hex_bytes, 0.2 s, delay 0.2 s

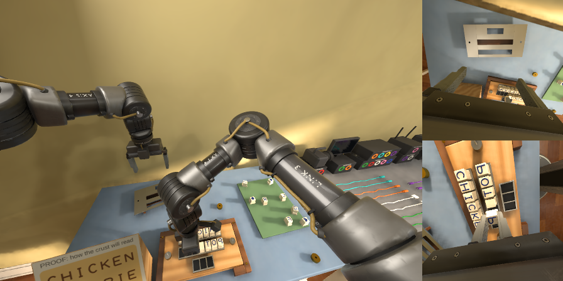R -60 571 224, 5 100 4, 19 3 -98, 21. L -239 396 422, 0 100 0, 98 0 19, 110. Base. Camera 659, 0 54 84, 100 0 0

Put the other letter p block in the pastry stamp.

7FD7FF83C800800800FFF800800800800800800000800800800
